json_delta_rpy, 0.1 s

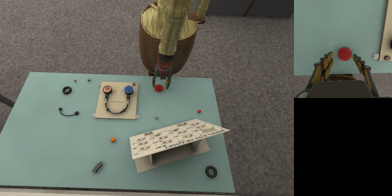R 308 -30 46, 0 0 -100, 0 -100 0, 71. Base. Camera 851 -122 887, -47 1 -88, -3 100 2

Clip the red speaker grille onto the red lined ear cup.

{"arm": {"position": {"x": 0.6, "y": -1.7, "z": -3.6}}}
